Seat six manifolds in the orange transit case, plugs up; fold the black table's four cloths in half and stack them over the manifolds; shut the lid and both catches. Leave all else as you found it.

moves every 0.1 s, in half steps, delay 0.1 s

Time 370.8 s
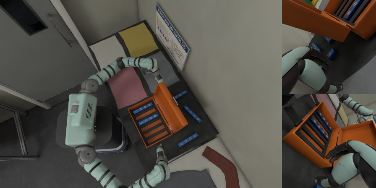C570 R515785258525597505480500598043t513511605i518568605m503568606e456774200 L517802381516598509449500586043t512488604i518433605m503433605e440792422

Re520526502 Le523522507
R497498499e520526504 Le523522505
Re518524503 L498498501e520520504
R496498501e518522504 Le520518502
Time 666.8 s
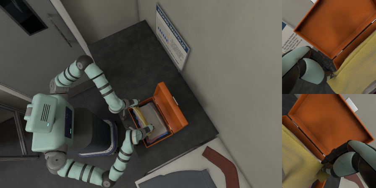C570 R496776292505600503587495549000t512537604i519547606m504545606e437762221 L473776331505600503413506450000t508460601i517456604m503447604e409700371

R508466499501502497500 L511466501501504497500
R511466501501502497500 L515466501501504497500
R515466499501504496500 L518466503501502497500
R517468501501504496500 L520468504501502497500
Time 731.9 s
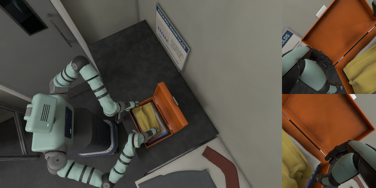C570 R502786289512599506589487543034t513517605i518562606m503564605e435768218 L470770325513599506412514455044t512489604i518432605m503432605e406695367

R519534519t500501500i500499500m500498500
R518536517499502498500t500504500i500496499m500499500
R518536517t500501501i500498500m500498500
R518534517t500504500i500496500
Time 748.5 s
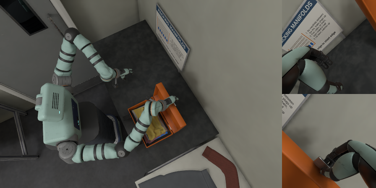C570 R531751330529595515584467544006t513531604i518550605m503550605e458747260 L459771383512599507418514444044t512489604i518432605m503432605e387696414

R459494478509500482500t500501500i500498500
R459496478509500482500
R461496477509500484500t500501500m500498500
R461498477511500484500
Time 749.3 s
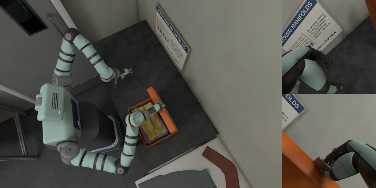C570 R514750321554580528571440536005t513532604i518550605m503549606e455761238 L459771383512599507418514444044t512489604i518432605m503432605e388696414

R461508479509500482500
R461510479509500482500t499498501
R462510481509500482500
R464512480511500482500
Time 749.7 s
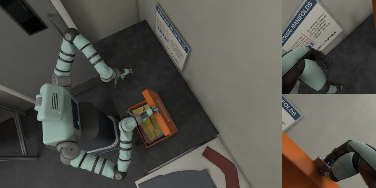C570 R506752317564569533562428532005t513531604i518549605m503549605e451769229 L459771383512599507418514444044t512489604i518432605m503432605e388696414

R464516480509500482500i500501500
R464518480509500482500
R466518482509500482500
R466520482509500484500
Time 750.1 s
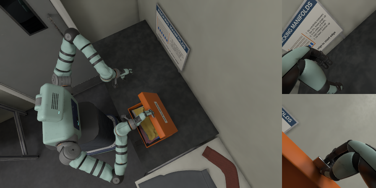C570 R498755313573557538551418526006t513531604i518550605m503549605e445778223 L459771383512599507418514444044t512489604i518432605m503432605e388696414

R466522482508500485500e469538477
R467522484508500485500e467536477
R470524485508500485500e464538480
R470524485508500485500e463540483
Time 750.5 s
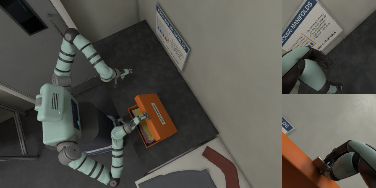C570 R490759309579546542541411521007t513530604i518550605m503549605e438787218 L459771383512599507418514444044t512489604i518432605m503432605e388696414

R470528485506502485500e461540484
R472528486506502487500
R474528485507500489500t500498500m500502500
R474530485505500490500
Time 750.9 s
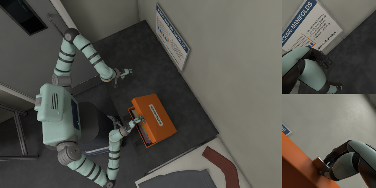C570 R484765306583536543532407516007t513530605i518550605m503549605e430795214 L459771383512599508418514444044t512489604i518432605m503432605e388696414

R475532487505500490500
R477532489503500491500
R480532490504500492500e465522489
R480534490504500494500e465520491
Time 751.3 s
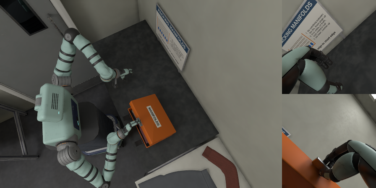C570 R478772303585528545525404513010t513528605i518550605m503550605e420802210 L459771383512599508418514444044t512489604i518432605m503432605e388696414

R480534490503502495500e466518492
R482534491501502496500
R482536491501500496500
R485534492
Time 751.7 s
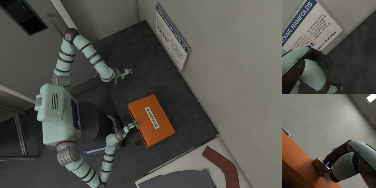C570 R474780301586524545522403511010t513527605i518550605m503550605e412805208 L459771383512599508418514444044t512489604i518432605m503432605e388696414

R487534494501500497500t500502500
R487532494501500497500
R488530496
R491526497t500503499
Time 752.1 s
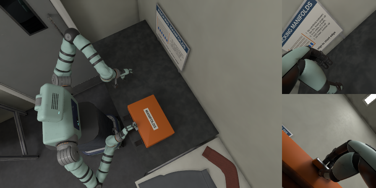C570 R471788299586523545520403510011t513527605i518550605m503550605e405808207 L459771383512599508418514444044t512489604i518432605m503432605e388696414

R492522496502500499500e491502499
R493522498t499503499
R493520498t499503499
R495516497499500498500t500503499
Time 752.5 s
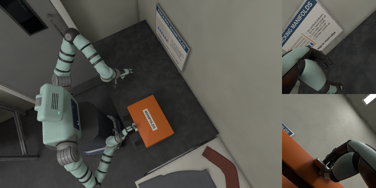C570 R470794299586522545520402510010t512528605i518550605m503550605e402809207 L460771383512599508418514444044t512489604i518432605m503432605e388696414

R495514497
R496510499t500503499
R497508499
R497506499
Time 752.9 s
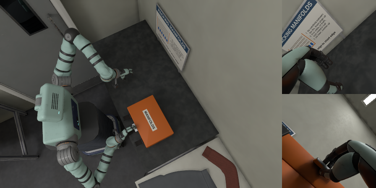C570 R470798298587521545519402510009t513529604i518550605m503550605e400810207 L459771383512599508418514444044t512489604i518432605m503432605e388696414

R496504499t500501500
R497502499t500499501
R498500501t500498501
Ri500499500
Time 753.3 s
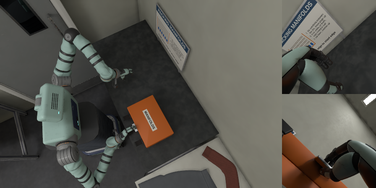C570 R469799298587521545519402510009t512529604i518551606m503552605e400810207 L459771383512599508418514444044t512489604i518432605m503432605e388696414

Rm500498500
hold
Rt500499500
Ri500499499
R497498499t500496500i500502499m500501500
R495498497m500502500
R491498497t500495500i500504500m500504500
R486498496m500504499
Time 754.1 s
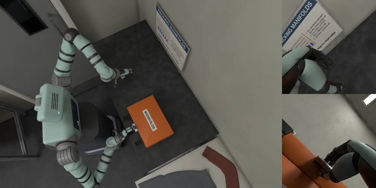C570 R469799298587521545519402510014t512526605i518553605m503553606e399810206 L460771383512599508418514444044t512489604i518432605m503432605e388696413

R482498496t500496500i500505501m500505500
R478498497t501496500i500504500m500504500
R476500498t501496500i500504500m500504500
R477500499t500496500i500504500m500504500
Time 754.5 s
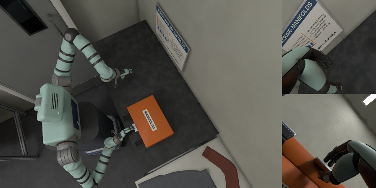C570 R466799297587522545519402510024t512521605i518558606m503558605e397810205 L459771383512599508418514444044t512489604i518432605m503432605e388696414

R479502505t500496500
R479504513500498500500t500495500i500505500m500504500
R480504517500496500500m500504500
R482504521500494500500t500495500i500505500m500505500e507506508
